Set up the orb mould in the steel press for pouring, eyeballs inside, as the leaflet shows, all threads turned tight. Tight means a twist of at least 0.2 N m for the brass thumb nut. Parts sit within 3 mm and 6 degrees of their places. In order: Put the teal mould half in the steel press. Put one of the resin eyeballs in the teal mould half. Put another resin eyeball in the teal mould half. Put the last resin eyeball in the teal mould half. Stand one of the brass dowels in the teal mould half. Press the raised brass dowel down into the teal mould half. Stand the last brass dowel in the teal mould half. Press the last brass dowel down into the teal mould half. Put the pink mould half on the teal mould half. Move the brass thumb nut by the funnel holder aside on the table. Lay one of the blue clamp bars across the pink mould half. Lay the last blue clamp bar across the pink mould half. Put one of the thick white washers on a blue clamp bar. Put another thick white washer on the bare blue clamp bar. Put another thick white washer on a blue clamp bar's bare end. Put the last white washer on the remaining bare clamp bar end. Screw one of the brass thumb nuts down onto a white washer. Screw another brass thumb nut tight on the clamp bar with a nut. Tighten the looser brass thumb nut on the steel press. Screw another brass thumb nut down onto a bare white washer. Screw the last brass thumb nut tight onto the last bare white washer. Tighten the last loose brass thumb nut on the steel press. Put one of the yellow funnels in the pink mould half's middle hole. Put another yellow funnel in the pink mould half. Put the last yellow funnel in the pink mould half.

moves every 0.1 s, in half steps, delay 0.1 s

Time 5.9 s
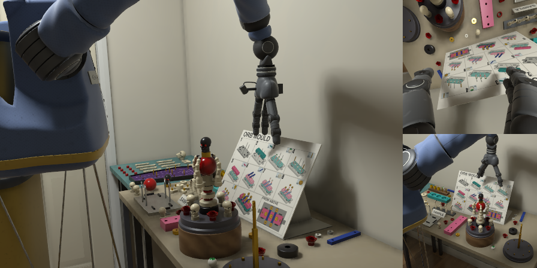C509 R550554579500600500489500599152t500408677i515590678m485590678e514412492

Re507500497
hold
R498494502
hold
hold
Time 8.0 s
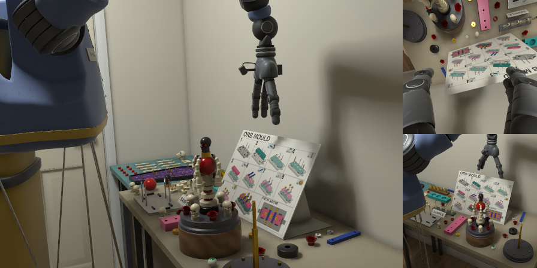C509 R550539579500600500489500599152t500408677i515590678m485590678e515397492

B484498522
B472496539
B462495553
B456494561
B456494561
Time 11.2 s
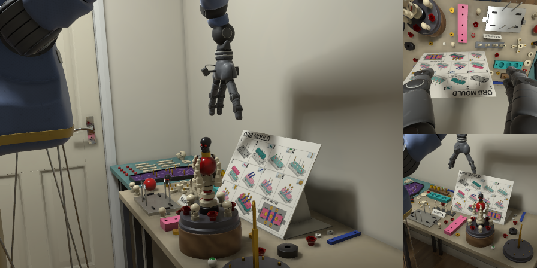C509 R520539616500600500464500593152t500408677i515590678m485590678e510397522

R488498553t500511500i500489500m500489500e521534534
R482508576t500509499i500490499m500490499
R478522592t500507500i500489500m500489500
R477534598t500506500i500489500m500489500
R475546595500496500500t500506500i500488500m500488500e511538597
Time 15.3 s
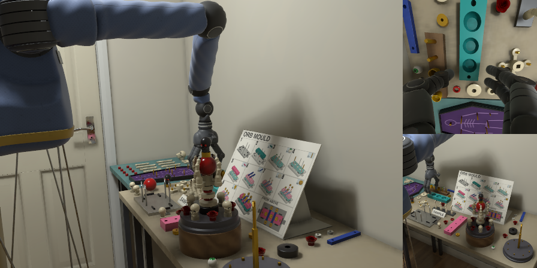C509 R503610700500600500407500463068t500454677i515544678m485544678e506463610

R498530500
R498524498
R498516500
R498508500
hold
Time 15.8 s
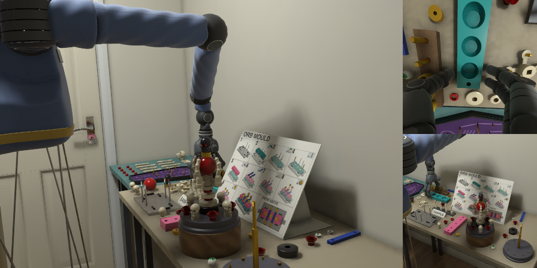C509 R503618700500600500407500462068t500454677i515544678m485544678e506472609

hold
Rt500504500i500496500m500496500
Rt500512500i500488500m500488500
Rt500512500i500488500m500488500
Rt500503500i500498500m500498500
Rt500509497i500494498m500494498
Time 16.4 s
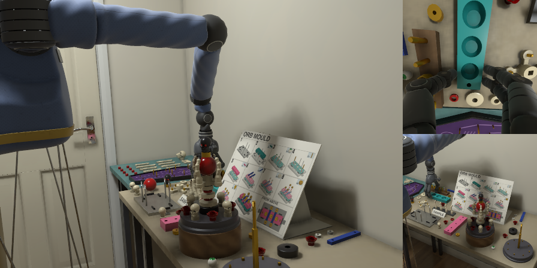C509 R503618700500600500407500462053t500462677i515537678m485537678e506472609

Rt500523492i500484495m500484495
Rt500535487i500473492m500473492
Rt500534487
Rt500535487i500472492m500472492
hold
Ri500471492
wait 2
R498488500
R498476500
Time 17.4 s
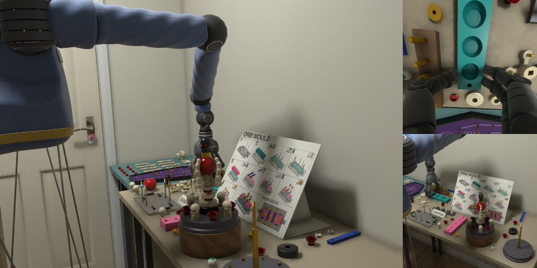C509 R503618700500600500407500462049t500464676i515536678m485536677e506473609

R496454499
R494436497
R487424490
R478426482498500500500
R466430470e506450485
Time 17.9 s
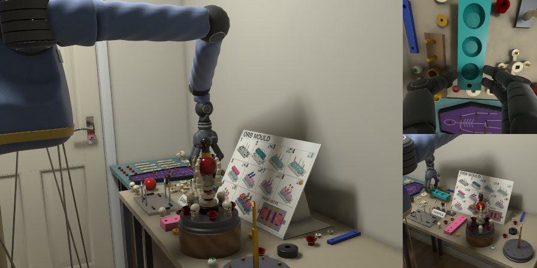C509 R502607699500600500407500462049t500464676i515536678m485536677e509464606

R454438460496500499500
R440444446
R429454434496500499500
R422464427
R418476427494502499500e507480479
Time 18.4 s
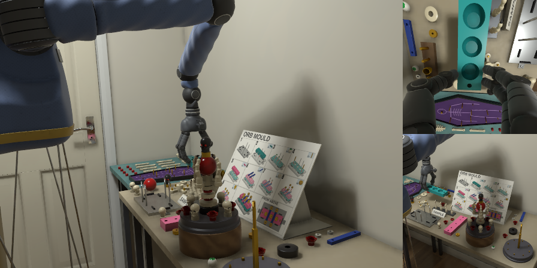C509 R487591685501600499407501462049t500464676i515536678m485536677e514451595

R416484426e507486481
R418492427e507494483
R431498439496500501500e506504489
R445504451e503508496
R464508470e500508502
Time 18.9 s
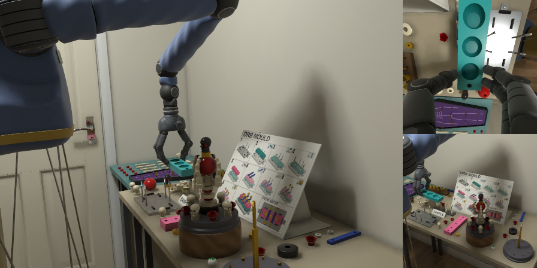C509 R467588667502600497407501463049t500464676i515536678m485536677e515449590

R478508482496500499500e499508504
R489504492e499508504
Re500504502
hold
hold
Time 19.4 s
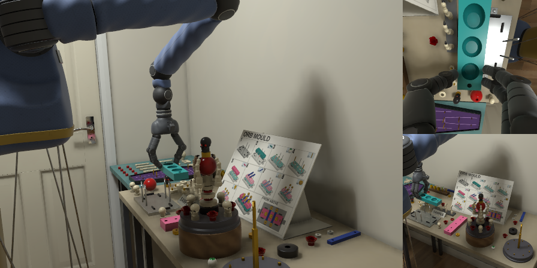C509 R464590663502600496407500463049t500464676i515536678m485536677e515450591

R496496501498500500500
hold
hold
hold
R486498496
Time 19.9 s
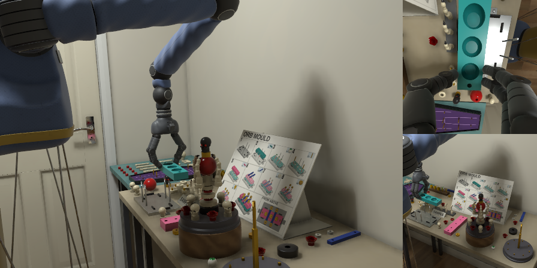C509 R464590663502600496407500463049t500464676i515536678m485536677e515450591

R473500490498500500500
R452504482
R439506476496500499500
R435514474e487518528
R443522477496500499500e490520527
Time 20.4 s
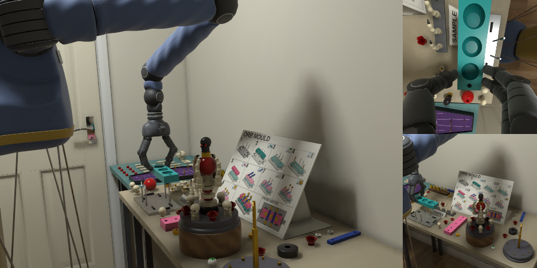C509 R453592659502600495407500463049t500464676i515536678m485536677e514452594

R462538486e495532519
R481550495e496544516
R494558499e501550506
R498558500e501548504
R498548502498500500500e499540506
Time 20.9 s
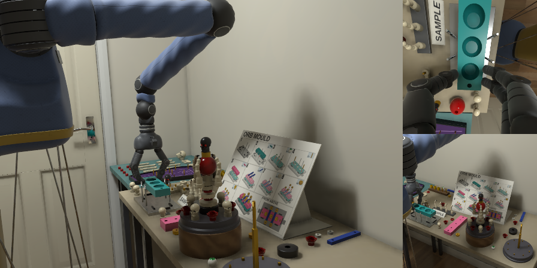C509 R447605656501600494407499463049t500464676i515536678m485536677e512462599

R496538501e499530506
R496524501e500520502
R498512502e502510498
Re502504498
hold
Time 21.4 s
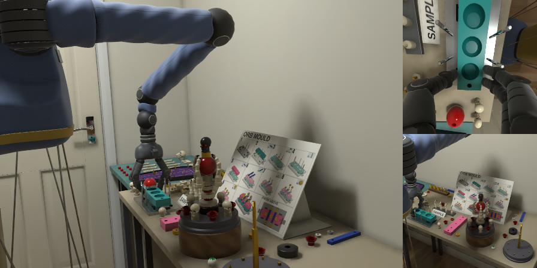C509 R447613656501600493407498463049t500464676i515536678m485536677e512469600

Ri500471490
hold
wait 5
R498498502
R498502502
R498504502
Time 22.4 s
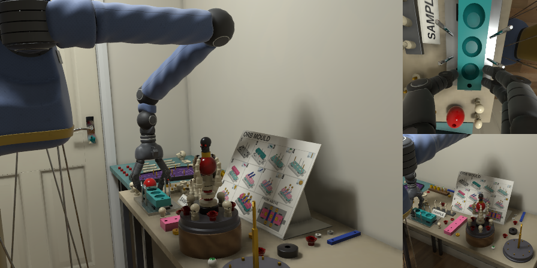C509 R447614656501600493407499463049t500464676i515536678m485536677e512469600

R498504502
R498502500
R498502500
R498504500
R498504502
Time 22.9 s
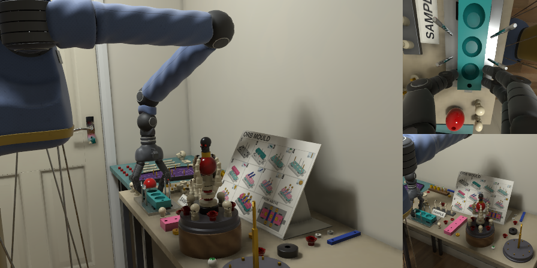C509 R447615656501600493407499463049t500464676i515536678m485536677e512471601

hold
R498498502
R498498500
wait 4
R496500501500500500500t500526492i500477493m500479495
Rt500509498i500492498m500493499
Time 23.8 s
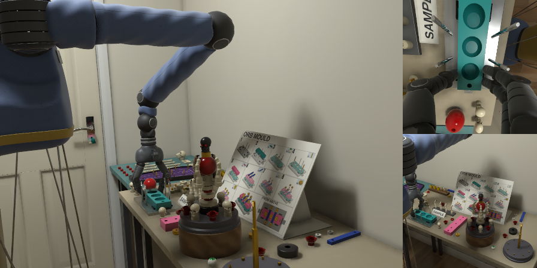C509 R447616656501600494407499463049t500464676i515536678m485536677e512471600

Rt500499500i500501500m500501500
Rt500498500i500502500m500502500
Rt500497500i500503500m500503500
Rt500496500i500504500m500504500
Rt500492500i500507500m500507500
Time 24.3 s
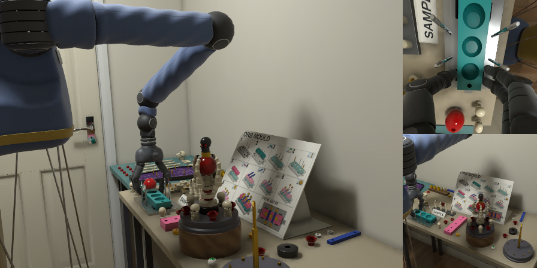C509 R447616656501600494407499463056t500461676i515539678m485539678e512472600

Ri500505500m500505500
Rt500496501
hold
hold
hold
R498486500
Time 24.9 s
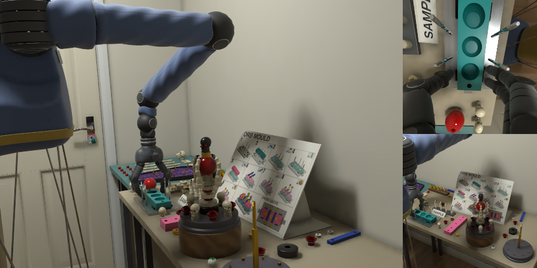C509 R447616656501600493407499463067t500454677i515544678m485544678e512472601

R498468500t500504500i500496500m500496501
R500442502t500512500i500488500m500488501
R502418502t500512500i500488500e506438487
R502402502500502500500t500513500i500488500m500488500e509420479
R508392501t500513500i500488500m500487500e508414473
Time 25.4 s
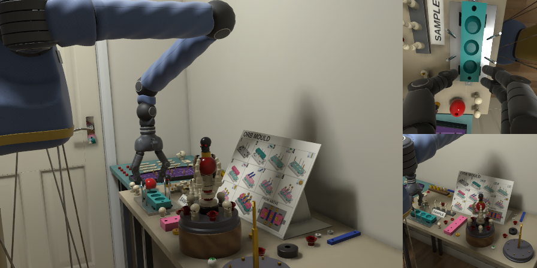C509 R448603656501600494407499463047t500465677i515534678m485534678e512463599

R514390498500502500500t500505499i500497499m500496499e510416463
R521392497500502500500t500515495i500488497m500488497e511418455
R531394495500504502500t500503500i500495500m500496500e510424447
R538398490t500513497i500490498m500490498e509424441
R547402483498504500500t500497502i500501501m500500501
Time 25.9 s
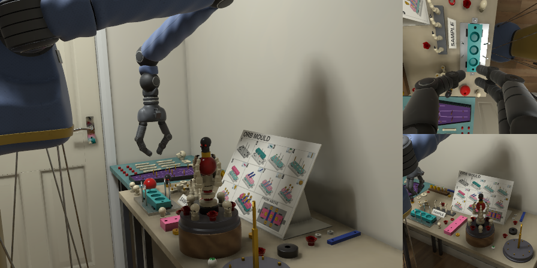C509 R454574655501600495406499466021t500479675i515522677m485522677e515441589

R550408475i500501501m500501501
R558416464500504500500
R562424453t500497501
R561432443500502500500e510452396
R558438436500502500500e506454394
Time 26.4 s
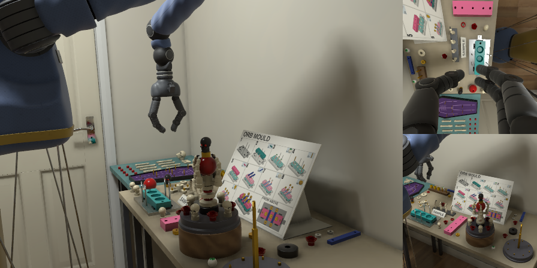C509 R469552645501600496405499468023t500477676i515522678m485522678e518423567

R558446428500504500500e505464389
R555452421e504472385
R554456415498504500500e500478381
R548460412498504500500e496484380
R546464410e492488379
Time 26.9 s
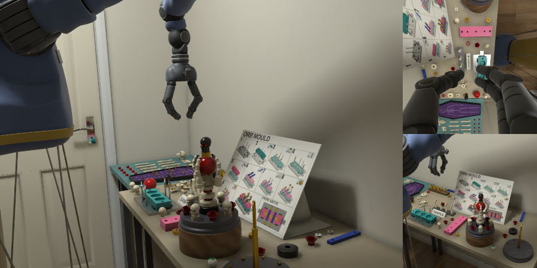C509 R484539624500600496404499471023t500477676i515522678m485522678e518413536

R545468408500502500500e486490378
R543470405500504500500e481492376
R539474403
R538478401498504498500
R538480401
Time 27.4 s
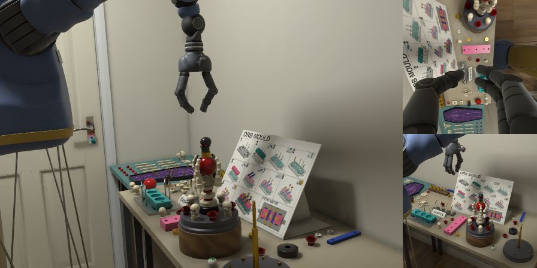C509 R498531595500600497403499474023t500477676i515522678m485522678e513411497

R534484400498504500500e465514383
R532486400e461516385
R530490399500502500500e457524386
R528494397500504498500e453532385
R524500394e448538389
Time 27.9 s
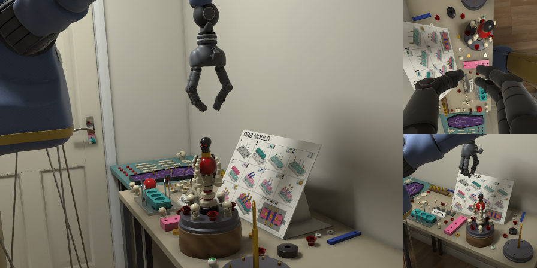C509 R506528571500600498403499477023t500477676i515522678m485522678e504415472

R520506396498502500500e447538397
R516514395498504500500e440526404
R512520397e437530407
R503532399498504498500e439552408
R497544404e443568410
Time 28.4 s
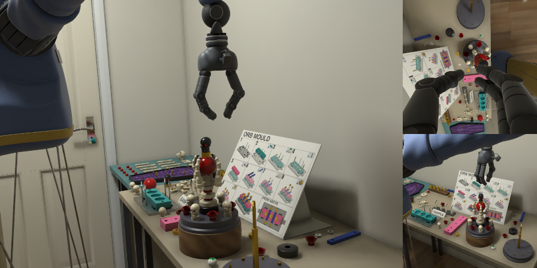C509 R511532542500600499402499480023t500477676i515522678m485522678e489423444

R491556414498502500500
R486568423498504500500
R482580436
R478588446498504498500
R478594456
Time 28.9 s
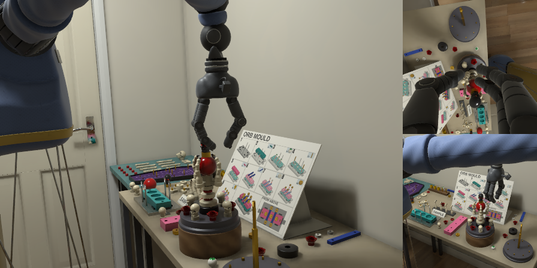C509 R508551521499600499402499482023t500476676i515522678m485522678e476442425

R479596466500502498500
R480600473500504500500
R481602479
R482604485502504498500e493532493
R483604489
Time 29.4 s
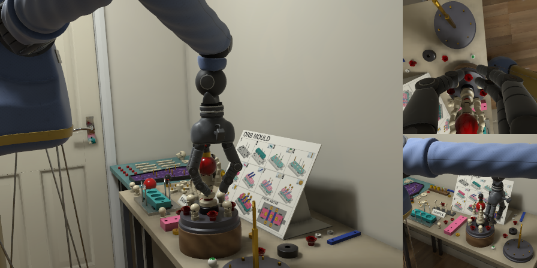C509 R504578513499600499401499485023t500476676i515522678m485522678e472456419

R487602492502504498500
R491598495
R494584497e518520513
R496566499500502498500e515514510
R498544502
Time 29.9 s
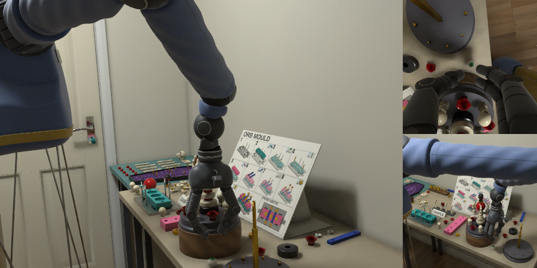C509 R502604511499600499401499487023t500476676i515522678m485522678e477461423

R498526502
R498510502502500498500
hold
hold
hold
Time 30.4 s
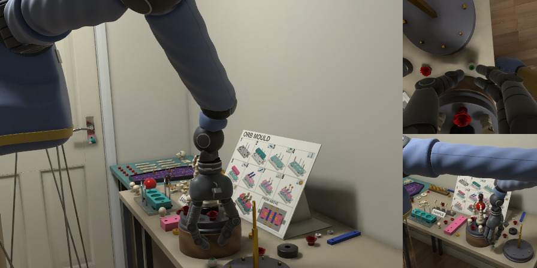C509 R502610511500600500401500488023t500476676i515522678m485522678e479463424

hold
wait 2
R493506503e497516495
R489516504e500520498
R491528505
R493534505
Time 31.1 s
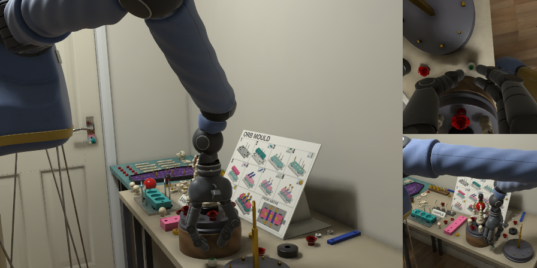C509 R501612511500600500401500488023t500476676i515522678m485522678e479466424

R495534503
R498528502
R498518500e482538487
R498510502e477540480
hold
